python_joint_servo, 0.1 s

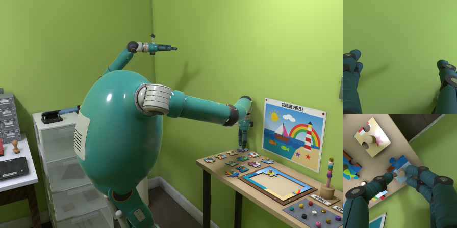R joints 79 29 -52 55 65 -90 -17, 599 -134 36, -1 0 -100, 58 81 -1, 21, tips 0 -20 145, 12 19 147, -12 18 146. L joints 18 79 46 131 -108 58 -58, 451 348 533, 96 -27 -7, -27 -96 2, 126, tips 0 75 145, 12 -74 147, -12 -74 147. Torso joints 462. Base. Camera -451 -1201 650, 48 83 -28, 86 -50 -3
right.servo_j([1.373, 0.498, -0.913, 0.954, 1.140, -1.578, -0.305])
right.gripper.move(0.021)
right.move_thumb(0.000, -0.020, 0.145)
right.move_index(0.012, 0.019, 0.147)
right.move_middle(-0.012, 0.018, 0.146)
left.servo_j([0.308, 1.376, 0.797, 2.288, -1.881, 1.017, -1.005])
left.gripper.move(0.126)
left.move_thumb(0.000, 0.075, 0.145)
left.move_index(0.012, -0.074, 0.147)
left.move_middle(-0.012, -0.074, 0.147)
torso.move(0.462)
base.move(0.000, 0.000, 0.000)

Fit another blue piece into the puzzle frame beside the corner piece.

right.servo_j([1.366, 0.490, -0.916, 0.940, 1.134, -1.563, -0.312])
right.gripper.move(0.020)
right.move_thumb(0.000, -0.019, 0.145)
right.move_index(0.012, 0.018, 0.147)
